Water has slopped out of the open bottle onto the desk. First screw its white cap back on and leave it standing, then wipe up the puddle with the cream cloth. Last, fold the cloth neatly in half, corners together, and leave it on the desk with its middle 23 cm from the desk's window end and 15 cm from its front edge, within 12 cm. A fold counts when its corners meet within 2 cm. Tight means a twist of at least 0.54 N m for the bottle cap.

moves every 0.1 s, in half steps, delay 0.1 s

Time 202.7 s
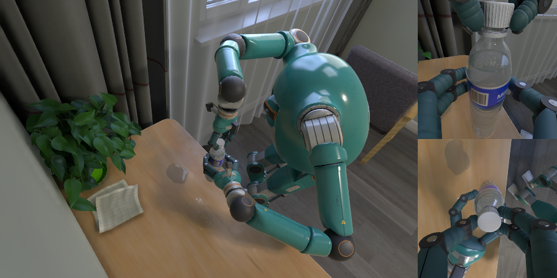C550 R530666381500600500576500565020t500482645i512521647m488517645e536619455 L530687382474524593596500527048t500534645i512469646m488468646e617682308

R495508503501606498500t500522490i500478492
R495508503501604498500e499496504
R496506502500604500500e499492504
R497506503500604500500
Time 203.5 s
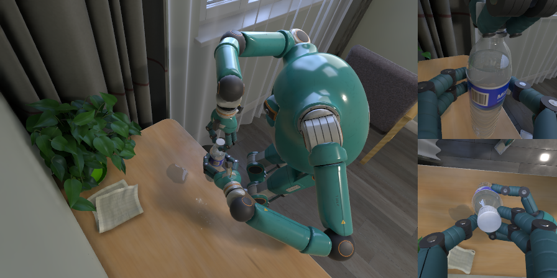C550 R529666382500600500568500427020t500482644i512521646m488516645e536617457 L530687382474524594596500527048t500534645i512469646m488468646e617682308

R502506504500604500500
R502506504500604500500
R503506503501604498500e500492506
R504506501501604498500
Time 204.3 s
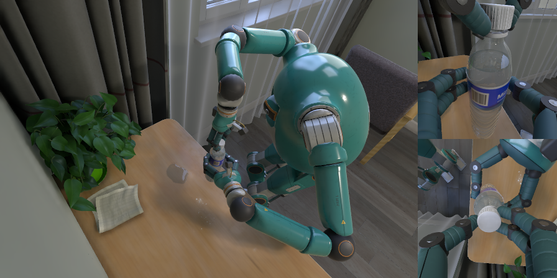C550 R530666384500600500437500423020t500482644i512521646m488516645e536613458 L530687382474524594596500527048t500534645i512469646m488468646e617682308

R504506498500604497500e501492498
R504506498500604497500
R503506497501602498500
R503506497501594498500e506488492
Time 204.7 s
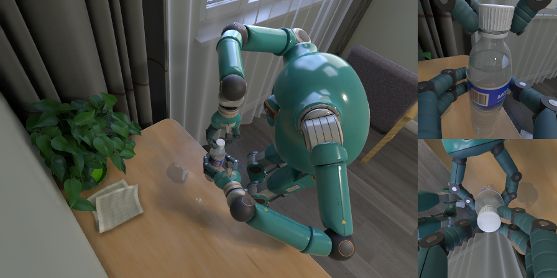C550 R531666383500600500400500498020t500482644i512521646m488516645e536611458 L530687382474524594596500527048t500534645i512469646m488468646e617681308

R501506496501582498500
R500506497501568498500
R500506497500556500500
R501506498498546499500
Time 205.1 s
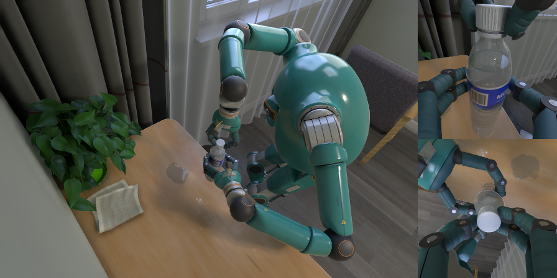C550 R531667383500600500417500556020t500482644i512521646m488516645e538609457 L530687382474524594596500527048t500534645i512469646m488468646e617681308

R501506498498542499500e503490500
R500506497501540498500
R498506496501538498500
R498506499500526497500 L498504499
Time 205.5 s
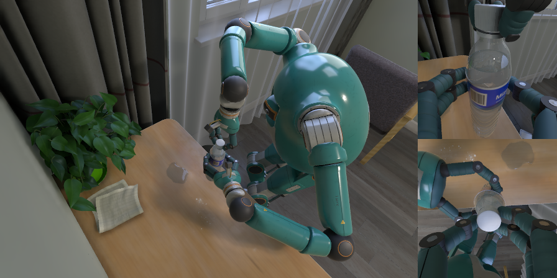C550 R532667382500600500438500578019t500482644i512521646m488516645e539607457 L530687382475524594597500526048t500534645i512469646m488468646e616682308

hold
R497506500500504500500
R498506499
R498506499500504500500
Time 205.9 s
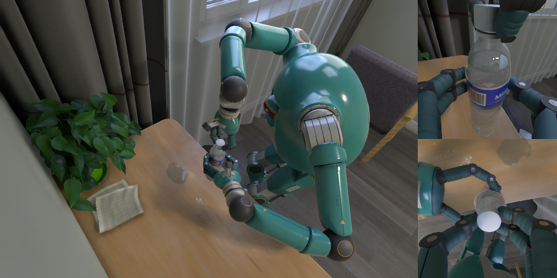C550 R532667382500600500446500584019t500482644i512521646m488516645e539606457 L530687382476524594597500525048t500533645i512468646m488467646e616682308

R498506499500514497500
R498506499500524497500
R500506500500520500500
hold
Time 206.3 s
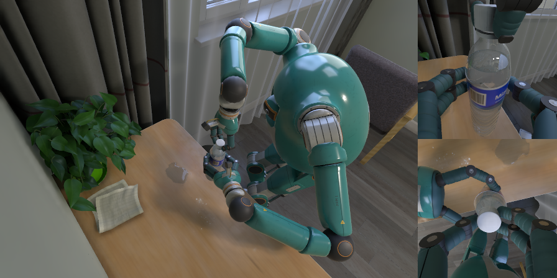C550 R531667382500600500452500588020t500482644i512521646m488517645e539606457 L530687382476524594597500525048t500533645i512468646m488467646e616682307

hold
hold
R498506499500514497500
R498504499500524497500
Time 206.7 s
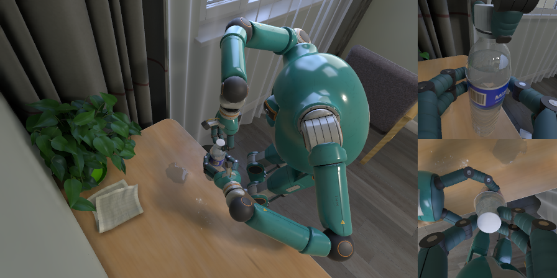C550 R531667382499600500455500589020t500482644i512520646m488517645e539606457 L530687382476524594597500525048t500533645i512468646m488467646e616682308

hold
R501506498500510500500t500521491i500480492m500484494
hold
hold
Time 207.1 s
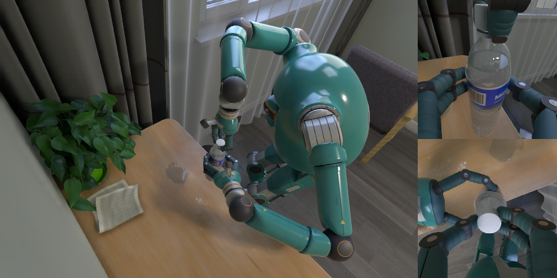C550 R531667382500600500464500593020t500482644i512520646m488518645e539606456 L530687382476524594597500525048t500533645i512468646m488467646e616682308

R499504502500490497500t500516494i500485495m500488496
R499502502500480497500t500506498i500495499m500496499
R497500500500480500500t500499500i500501500m500501500
R497500500500482500500t500498499i500502500m500502500
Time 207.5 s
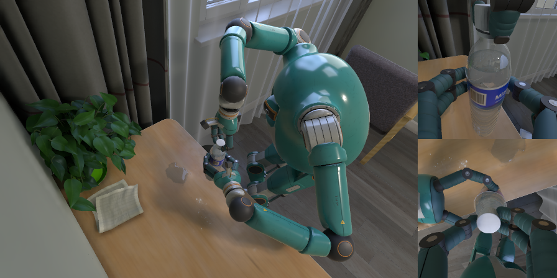C550 R531667382500600500457500590021t500481645i512520646m488517645e539606457 L530687382475524594597500525048t500533645i512468646m488467646e616682308

Rt500497500i500503500m500503500
R499498502t500497500i500504500m500504500
R499482502t500487500i500513500m500515501
R497464500500500500500t500479501i500521500m500522501 L500502497
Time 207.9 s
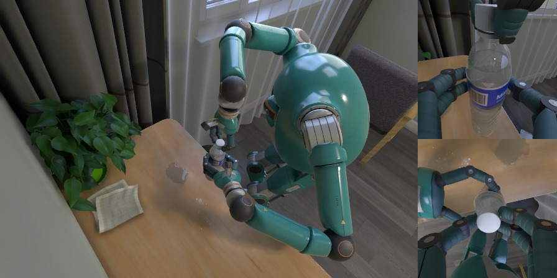C550 R531666382500600500450500587027t500478645i512523646m488521646e539607457 L530687382474524594596500527048t500534645i512469646m488468646e617682308

R489446507499500502500t500476500i500523500m500525501 L498492493498496499500
R479436519496500505500i500515500m500517500e505460522 L496482483497494497500
R459446539494498510500 L489480467494488498500
R440462554493498515500t500496500 L485486453493482496500
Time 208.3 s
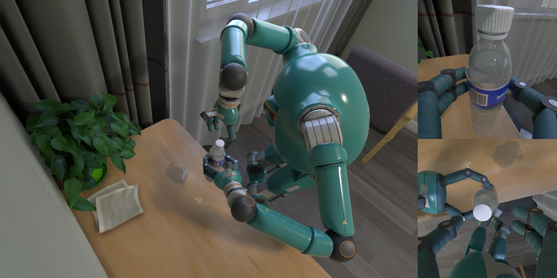C550 R529658383499600499450500587069t500457646i512543647m488542647e540601459 L530686381473525593596499528048t500534645i512469646m488468646e617680307

R427478564491500516500 L480492443491478495500
R423484566490500518500i500501500 L478494436491476495500e522472490
R423488568489498519500 L476496432493474496500e525474492
R422490570489498519500 L476496430494472498500e525478495
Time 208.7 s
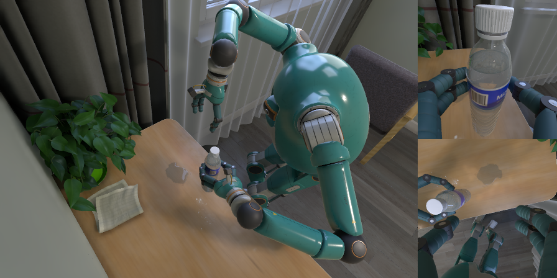C550 R514650396487599492449500586079t500451645i512547647m488547647e535597475 L525684368460533585590499543048t500534645i512469646m488468646e622674305

R421490572489500519500 L474496425496470499500e525482498
R419494570490500518500 L474496423496468499500e524488502
R424492567490498518500 L473496421497468500500e523492504
R432492561491498516500 L474498423499468502500e520496504
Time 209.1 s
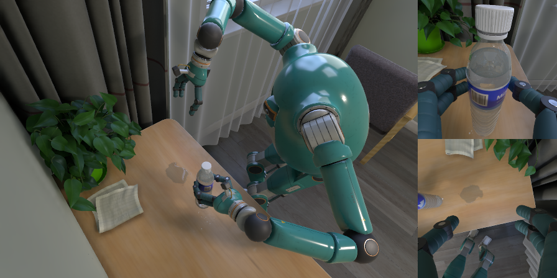C550 R496647411473595484448500586080t500451645i512548647m488547647e532598493 L519684352442537573578499562048t500534645i512469646m488468646e627671304

R448496545492500512500 L474500425500468503500e516500506
R466498531495500509500 L474498428500470506500e513504506
R483496514 L476498432502472507500e509508508
L480500438505474507500e508514509
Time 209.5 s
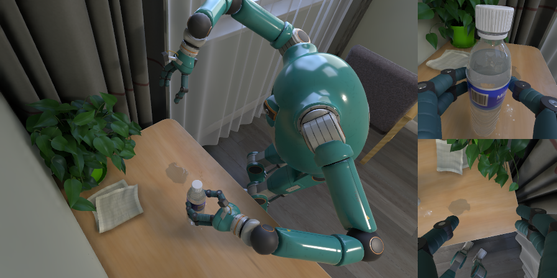C550 R484646421465591478448500585080t500451645i512548647m488547647e532600504 L513684335426535558562501578048t500534645i512469646m488468646e630671305

R500498500 L481498442505478507500e503514508
L483502446505480507500e502514507
L483500452505482507500
L485502459505484507500
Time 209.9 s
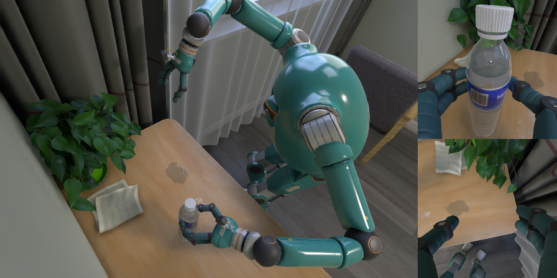C550 R484646422464591478447500585080t500451645i512548647m488547647e532600504 L508684322416530545548501588048t500534645i512469646m488468646e631674307

L489504467505486507500
L491506474503490505500
L496510486502494504500
L500516494
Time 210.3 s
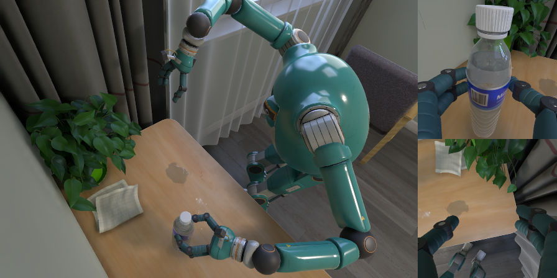C550 R484646422464591478448500585080t500451645i512548647m488547647e532600504 L505685314411525538539500592048t500534645i512469646m488468646e630677309

hold
L500502503
hold
hold
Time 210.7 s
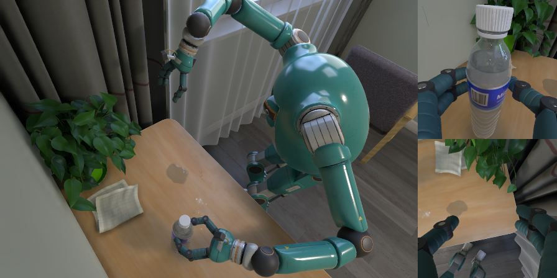C550 R484646422464591478448500585080t500451645i512548647m488547647e532600504 L505687314410524537538500593048t500534645i512469646m488468646e630680310

Lt500482495i500513497m500514497
Lt500494499i500504499m500505499
Lt500501500i500499500m500499500
Lt500502500i500498500m500498500
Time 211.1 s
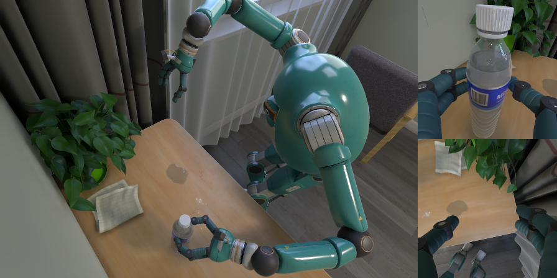C550 R484646422464591478448500585080t500451645i512548647m488547647e532600504 L505687314410524537538500593049t500534645i512469646m488468646e630679310

Lt500502500i500497500m500497500
Lt500503500i500497500m500497500
Lt500511500i500487500m500488500
Lt500514500i500483500m500486500
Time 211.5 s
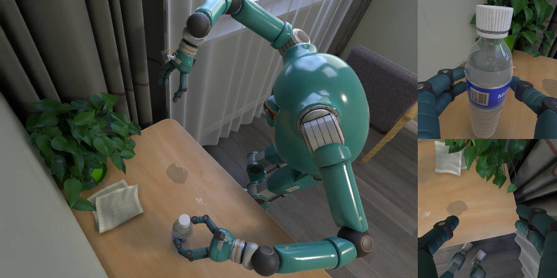C550 R484646422464591478448500585080t500451645i512548647m488547647e532600504 L505687314410524537538500593057t500538645i512465646m488464646e630679310

Lt500509500i500488500m500490500
Li500495500
Li500501500
Li500501500
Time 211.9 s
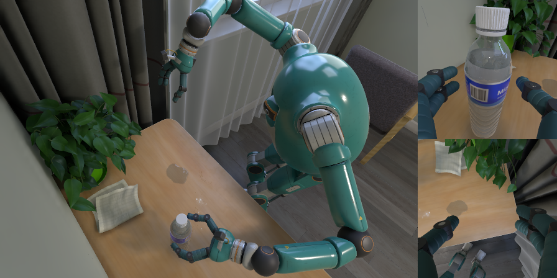C550 R484646422464591478448500585080t500451645i512548647m488547647e532600504 L505687314410524537538500593081t500550646i512451646m488452646e630679310

hold
hold
hold
hold
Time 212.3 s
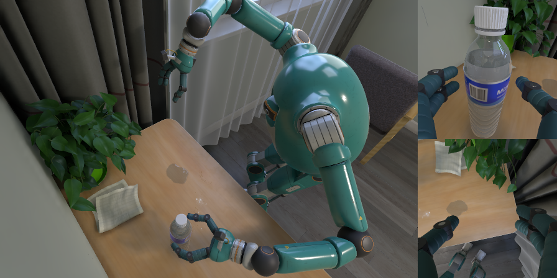C550 R484646422464591478448500585080t500451645i512548647m488547647e532600504 L505687314410524537538500593080t500549646i512452646m488452646e630679310

L503500497
L516496493
L536492486
L555486479
